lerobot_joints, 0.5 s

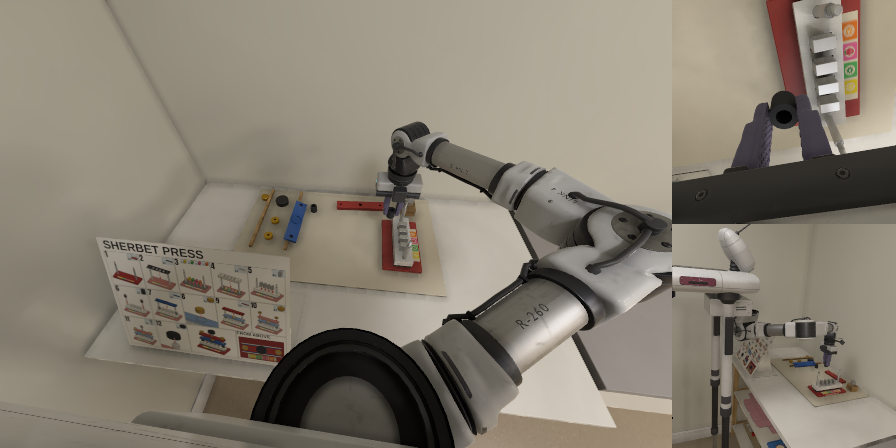R joints 63 103 -95 104 -79 81 38, 731 -94 966, 1 0 -100, 3 -100 0, 23. Torso joints 675. Base. Head 7 50. Camera 247 9 1462, 64 8 -77, 12 -99 0
{"j1.pos": 62.7, "j2.pos": 103.3, "j3.pos": -95.4, "j4.pos": 104.0, "j5.pos": -78.6, "j6.pos": 81.3, "j7.pos": 38.1, "grip.pos": 21, "t1.pos": 674.7, "forward.pos": 0.0, "left.pos": 0.0, "turn_left.pos": 0.0, "pan.pos": 7.0, "tilt.pos": 49.9}

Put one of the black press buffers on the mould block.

{"j1.pos": 78.3, "j2.pos": 105.4, "j3.pos": -92.0, "j4.pos": 116.3, "j5.pos": -76.9, "j6.pos": 81.4, "j7.pos": 35.0, "grip.pos": 0, "t1.pos": 674.6, "forward.pos": -0.2, "left.pos": 0.1, "turn_left.pos": 0.0, "pan.pos": 7.0, "tilt.pos": 49.9}
